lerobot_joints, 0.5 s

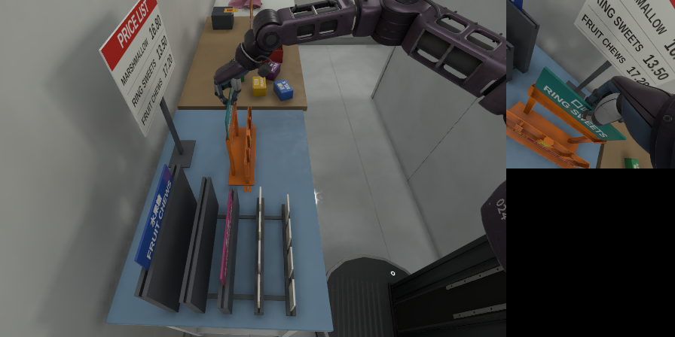R joints 104 46 -112 66 97 -46 10, 654 -289 1065, 3 1 -100, 98 17 3, 0, tips 13 31 104, 20 44 106, 5 44 105, -9 35 48, -18 35 44. Torso joints 703. Base. Camera 480 228 1482, 13 -59 -80, -98 -19 -2
{"j1.pos": 104.4, "j2.pos": 46.3, "j3.pos": -111.6, "j4.pos": 66.1, "j5.pos": 97.4, "j6.pos": -45.9, "j7.pos": 9.9, "grip.pos": 0, "thumb_x.pos": 12.9, "thumb_y.pos": 31.4, "thumb_z.pos": 104.4, "index_x.pos": 20.0, "index_y.pos": 44.1, "index_z.pos": 105.5, "middle_x.pos": 5.3, "middle_y.pos": 44.0, "middle_z.pos": 105.4, "ring_x.pos": -8.6, "ring_y.pos": 35.1, "ring_z.pos": 48.0, "little_x.pos": -18.3, "little_y.pos": 34.7, "little_z.pos": 43.9, "t1.pos": 703.3, "forward.pos": 0.0, "left.pos": 0.0, "turn_left.pos": 0.0}

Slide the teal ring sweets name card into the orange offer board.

{"j1.pos": 104.5, "j2.pos": 45.9, "j3.pos": -113.2, "j4.pos": 67.9, "j5.pos": 93.8, "j6.pos": -45.0, "j7.pos": 13.1, "grip.pos": 0, "thumb_x.pos": 12.9, "thumb_y.pos": 39.5, "thumb_z.pos": 101.4, "index_x.pos": 19.0, "index_y.pos": 40.1, "index_z.pos": 104.5, "middle_x.pos": 5.4, "middle_y.pos": 40.6, "middle_z.pos": 103.7, "ring_x.pos": -8.9, "ring_y.pos": 34.4, "ring_z.pos": 48.6, "little_x.pos": -18.0, "little_y.pos": 34.7, "little_z.pos": 44.0, "t1.pos": 703.3, "forward.pos": 0.0, "left.pos": -0.2, "turn_left.pos": 0.0}
